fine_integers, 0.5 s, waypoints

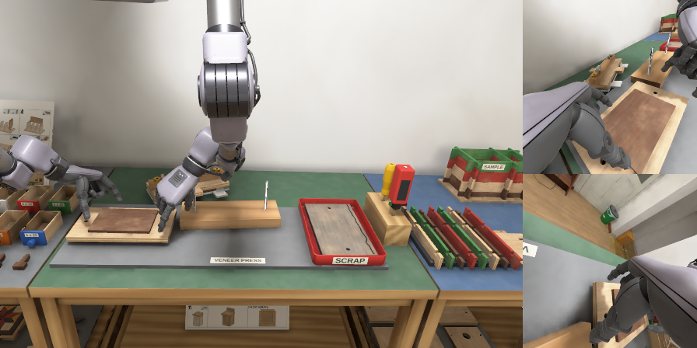R 35 -100 925, 25 22 -94, -78 62 -6, 62, tips 15 -6 124, 25 98 126, 5 44 74, -11 40 66, -27 38 60. L 84 101 924, -21 -37 -91, -88 48 1, 61, tips 15 6 125, 25 -97 126, 5 -44 74, -11 -40 66, -27 -38 60. Base. Camera -809 -269 1467, 90 -6 -44, -5 -100 5
3481,-10042,92491,-12345,25212,1282,6153,1460,-571,12447,2519,9809,12574,500,4356,7422,-1132,4023,6590,-2708,3777,5950,8410,10127,92371,14019,-23589,2966,6107,1543,552,12465,2509,-9709,12580,500,-4400,7410,-1133,-4028,6578,-2706,-3772,5955,0,0,0

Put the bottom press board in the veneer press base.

1945,-6044,91567,-8874,26288,1742,6142,1474,-569,12450,2499,9805,12576,500,4357,7433,-1149,4021,6600,-2738,3770,5884,12615,14757,91258,11361,-25174,1315,6132,1458,556,12461,2535,-9780,12558,500,-4432,7433,-1137,-4027,6588,-2732,-3766,5964,-1,-19,0
